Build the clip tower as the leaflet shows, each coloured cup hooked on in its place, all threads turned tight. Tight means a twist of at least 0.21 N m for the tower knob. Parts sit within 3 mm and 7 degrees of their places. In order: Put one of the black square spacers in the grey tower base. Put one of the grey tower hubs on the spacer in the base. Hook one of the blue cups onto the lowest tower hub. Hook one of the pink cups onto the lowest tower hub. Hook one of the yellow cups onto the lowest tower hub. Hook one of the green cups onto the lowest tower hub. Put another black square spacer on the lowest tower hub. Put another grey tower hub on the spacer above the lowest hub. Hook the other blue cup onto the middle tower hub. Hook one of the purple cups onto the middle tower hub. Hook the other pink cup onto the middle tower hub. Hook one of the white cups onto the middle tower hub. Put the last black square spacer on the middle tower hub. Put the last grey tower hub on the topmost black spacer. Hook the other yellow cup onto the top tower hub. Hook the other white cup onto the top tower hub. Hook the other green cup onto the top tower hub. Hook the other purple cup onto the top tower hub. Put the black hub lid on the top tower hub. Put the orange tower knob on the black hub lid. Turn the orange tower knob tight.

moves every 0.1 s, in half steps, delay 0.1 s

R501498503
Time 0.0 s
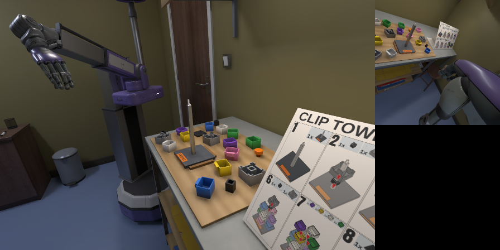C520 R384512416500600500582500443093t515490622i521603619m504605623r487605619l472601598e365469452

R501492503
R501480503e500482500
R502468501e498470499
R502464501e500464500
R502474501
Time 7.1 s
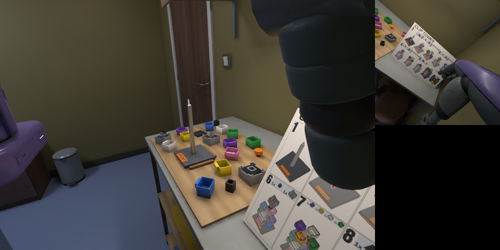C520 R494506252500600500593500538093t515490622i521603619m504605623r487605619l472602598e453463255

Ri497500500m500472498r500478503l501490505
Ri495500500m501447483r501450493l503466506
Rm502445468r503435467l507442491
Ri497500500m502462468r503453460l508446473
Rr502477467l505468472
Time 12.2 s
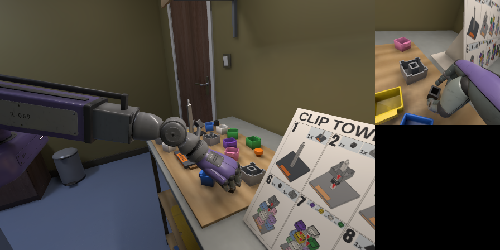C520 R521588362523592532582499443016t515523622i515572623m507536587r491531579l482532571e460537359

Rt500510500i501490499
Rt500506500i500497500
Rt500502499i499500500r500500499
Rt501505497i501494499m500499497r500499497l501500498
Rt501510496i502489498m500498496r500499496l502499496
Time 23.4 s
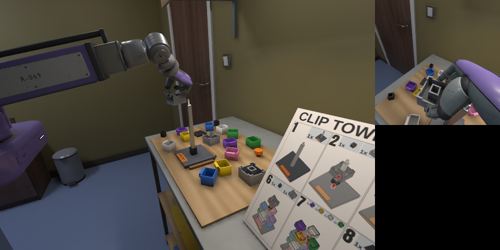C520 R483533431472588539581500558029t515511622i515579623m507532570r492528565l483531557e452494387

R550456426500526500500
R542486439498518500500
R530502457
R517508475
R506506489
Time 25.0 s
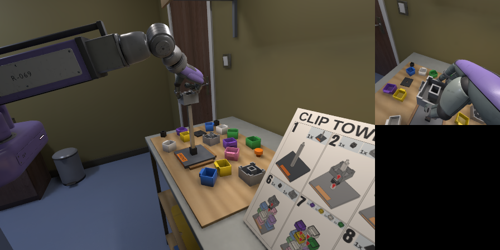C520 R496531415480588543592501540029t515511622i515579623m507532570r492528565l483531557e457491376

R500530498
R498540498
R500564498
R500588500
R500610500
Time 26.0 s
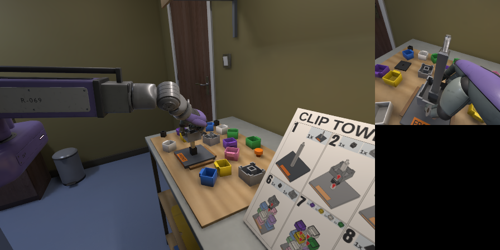C520 R496569415480588543592501540029t515511622i515579623m507532570r492528565l483531557e457521376

R500538500
R500522500500496500500
hold
hold
hold
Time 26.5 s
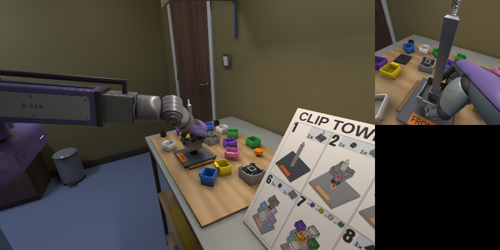C520 R496577415479588543591501542029t515511622i515579623m507532570r492528565l483531557e458529376

Rt501512498i501489499
Rt500504500i500496500r500500499
R498496500t500499500i500501500r500500501
Rr499500500
Rt500499500r500500499
R500496498i500501500r500500499
R500484498t500497500i500503500
R500470498t500494499i500507499m500501505r500500503l500500503
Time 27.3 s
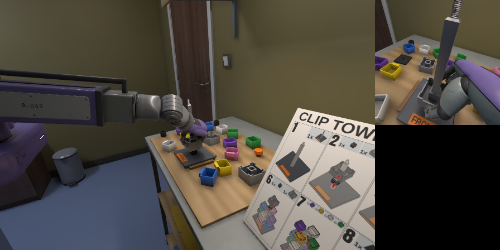C520 R496576416479588543591501542033t515509623i515582623m507532570r492528565l483531557e458529376

R501456494498498498500t500496499m500502510r500501506l500500504
R502454486496494499500t500503500i501500500m500502511r500501506l500500509
R509468464491486495500i500497500m500503510r500500505l500500505
R518486441484476490500i500498500m500502507r499502505l499501505
R527506411477460483500t500502500m500502505r499502505l499501504
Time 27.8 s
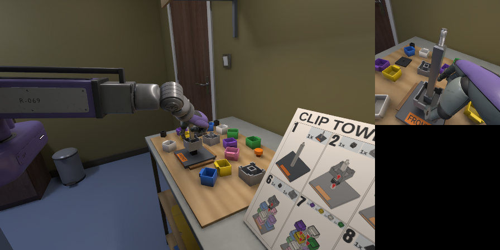C520 R497568411479590538588501547036t515508622i515585623m507535583r492529573l483531564e459521374

R533518392471448478500l500501504
R533526382470438472500l500501504
R530530385471436468500
R524530402477444469500
R518524418482454474500
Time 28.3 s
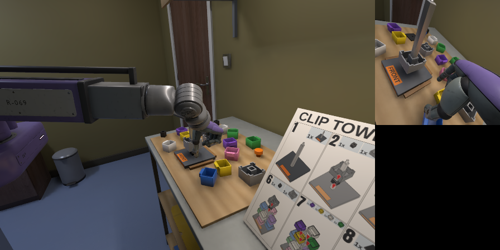C520 R504573388487598511563500578036t515510622i515585623m507536586r491531578l482532569e471521358

R512516446487468482500l500500501
R507510467492480487500
R504506483
R499502494498496498500
hold
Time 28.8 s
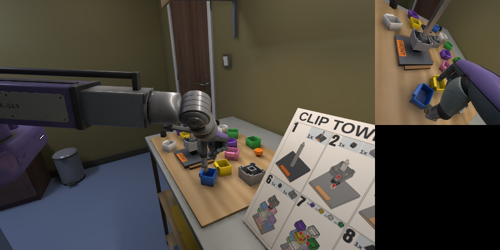C520 R508577375500600500541499591036t515510622i515585623m507536586r491531578l482532570e475524350

R498498500
hold
R498504500
R494514503
R492530503502500500500
R492544503
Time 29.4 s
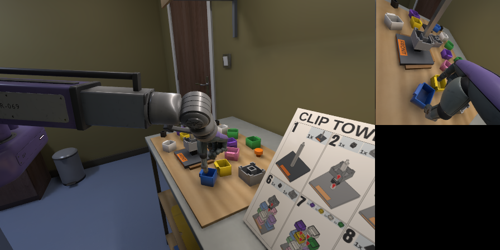C520 R507578374500600500541500591036t515510622i515585623m507536586r491531578l482532570e475525350

R496548501
R496538501
R498522500t500503500i500492501
Rt500506500i500491501
Rt500509500
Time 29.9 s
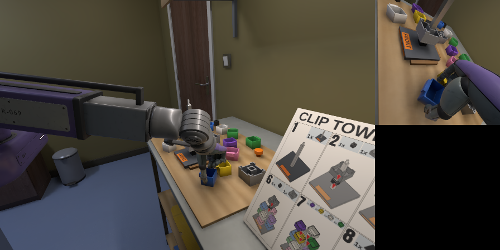C520 R506588375500600500541500591035t515510622i515584623m507536586r491531578l482532570e474533350

R500498498t500509500
Rt500497500i500505500
Rt501500499i501499500m500500499r500500498l501500499
Rt501505498i501493500m500498496r500499496l501499496
Rt501511498i501489500l502499496
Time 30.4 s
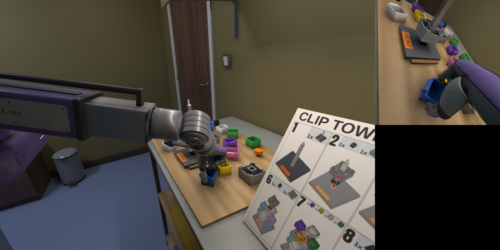C520 R506588375500600500541500591028t515515622i516579623m507536586r491531577l482532569e474533350

R498494500t500511498i500490499m500498496r500499496l502500496
R498480500m500498496r500499496l502500496
R496464503500504500500m500499496r500499496l501499496
R490450512500516500500m500499496r500499496l501499496
R484442527500532500500t501510499m500499496r500499496l500499496
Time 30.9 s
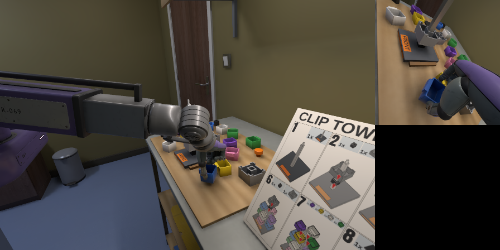C520 R506584375500600500542500591024t515517621i515577623m507533579r491529572l484531562e473530350

R483440553500554502500m500499496r500499496
R487442575500570502500m500499496r500499496l500500498
R490444586500576500500m500499496r500500496l500501498
R490450586500570498500
R491468574502554498500m500500497r500500497
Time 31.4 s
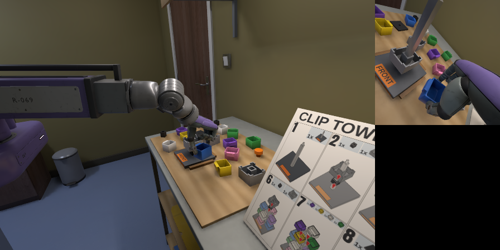C520 R503571388499600500576501564023t515517622i515577623m507532574r492528567l483531558e460519366

R491486562502538498500
R490506542502522498500m500501498r500500497
R492514525500510500500
R494510511
hold
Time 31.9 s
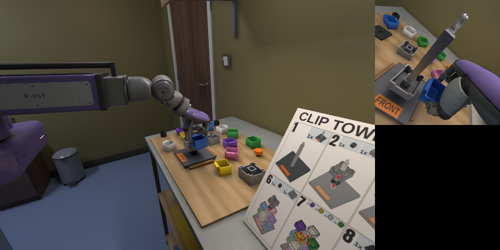C520 R501569402500600500592500539023t515517622i515577623m507532570r492528565l483531556e453517382

hold
R498502502
R497506505
R493512509500498500500
R494514511
R495516509
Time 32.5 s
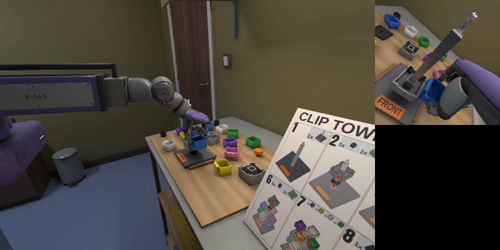C520 R501571403500600500592500540023t515517622i515577623m507532570r492528565l483531556e452518383

R497518505
R498516500
R500516498
R500512498
R500510498
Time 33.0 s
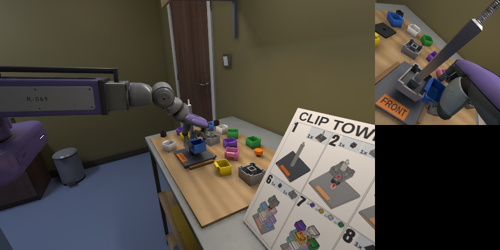C520 R500575405500600500592500540023t515517622i515577623m507532570r492528565l483531556e452521384

hold
hold
Rt499510498
hold
hold
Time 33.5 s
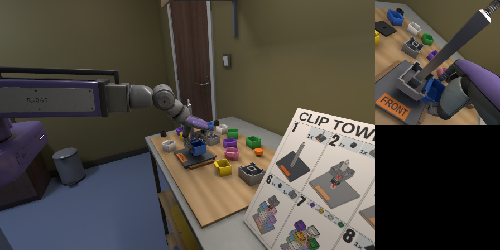C520 R500576404500600500592500540023t515517622i515577623m507532570r492528565l483531556e452523384

Rt501505499i501495500r500500499
Rt501500500i500499500r500500499l500500499
R498496498t501499500i500501500r499500500l500500499
Rr499500500l500500501
Rt500499500i500501500r501500500l500500501
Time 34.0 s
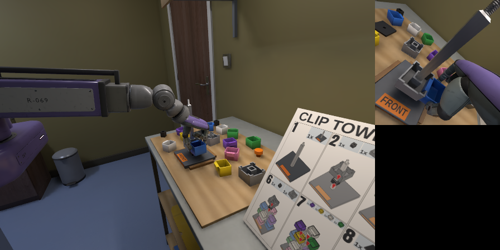C520 R500576404500600500592500540025t514515622i515578623m507532570r492528564l483531555e452523384

R500496498i500501500r501500500
R500484498t500495500i500505500m500500501l500500501
R502466500t500494500i500507500m500501508r499501506l500499505
R508450501498504500500m500501511l500500509
R520442501494510499500t500499500i500501500m500502511l500501510
